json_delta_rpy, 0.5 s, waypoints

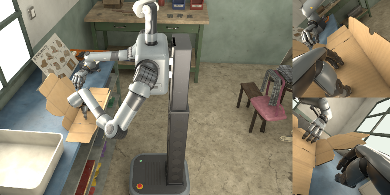R 572 -270 877, 24 57 -79, 31 72 62, 10, tips 17 33 124, 25 60 124, 6 60 125, -14 60 121. L 468 -8 858, -2 -1 -100, -5 100 -1, 59, tips 17 -9 123, 27 -85 125, 6 -84 124, -16 -85 121. Base. Camera 38 1290 1981, 3 -79 -61, -100 -2 -2

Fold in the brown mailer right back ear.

{"right": {"position": {"x": 17.7, "y": 41.4, "z": -8.0}, "rotation": {"roll": 1.4, "pitch": -0.7, "yaw": -1.5}, "grip": 0.11, "thumb": {"thumb_x": -0.1, "thumb_y": 0.1, "thumb_z": 0.0}, "index": {"index_x": -0.1, "index_y": 0.1, "index_z": 0.0}, "middle": {"middle_x": 0.0, "middle_y": 0.3, "middle_z": -0.3}, "ring": {"ring_x": -0.4, "ring_y": -0.1, "ring_z": 0.0}}, "left": {"position": {"x": -2.3, "y": 3.8, "z": -13.3}, "rotation": {"roll": -0.5, "pitch": 0.8, "yaw": 0.2}, "grip": 0.68, "thumb": {"thumb_x": 3.0, "thumb_y": 5.0, "thumb_z": 1.0}, "index": {"index_x": -0.1, "index_y": 0.1, "index_z": 0.0}, "middle": {"middle_x": 0.0, "middle_y": -3.1, "middle_z": 1.6}, "ring": {"ring_x": 0.5, "ring_y": -0.1, "ring_z": -0.1}}}
